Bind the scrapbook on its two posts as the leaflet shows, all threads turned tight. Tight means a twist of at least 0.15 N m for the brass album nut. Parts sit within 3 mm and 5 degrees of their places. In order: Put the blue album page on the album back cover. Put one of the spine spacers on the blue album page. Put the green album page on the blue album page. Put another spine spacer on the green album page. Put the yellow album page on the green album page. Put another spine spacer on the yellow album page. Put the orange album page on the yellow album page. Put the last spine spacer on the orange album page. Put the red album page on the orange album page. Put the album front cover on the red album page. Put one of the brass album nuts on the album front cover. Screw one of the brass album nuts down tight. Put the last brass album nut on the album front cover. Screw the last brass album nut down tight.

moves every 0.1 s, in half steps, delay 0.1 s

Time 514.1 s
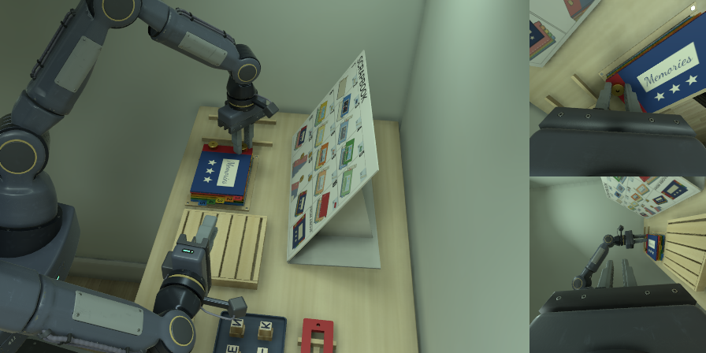C541 R483686435522500598500600500015e415633360 L492730541500600500421500439023e433625519

L496498501500610500500
L496498501500610500500
L496498501500610500500
L496498501501610499500e496504513
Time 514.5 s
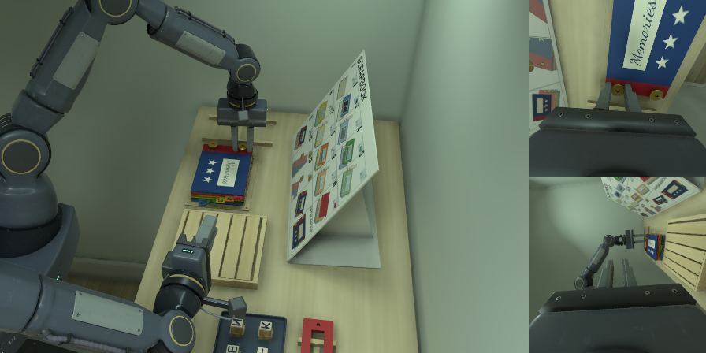C541 R483686435522500598500600500015e415633360 L492730541500600500401500514023e431626523

L497498500501608499500
L497498500500610500500
L497498500500586500500
L497498500500542500500
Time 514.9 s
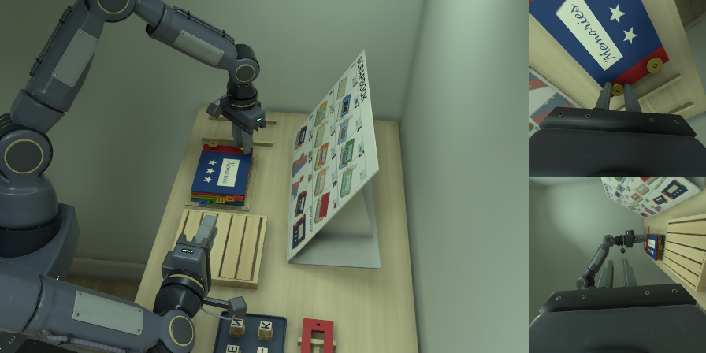C541 R483686435522500598500600500015e415633360 L492730541500600500439500580023e429627527

hold
hold
L497498497500500500510
L497498497500500500509
hold
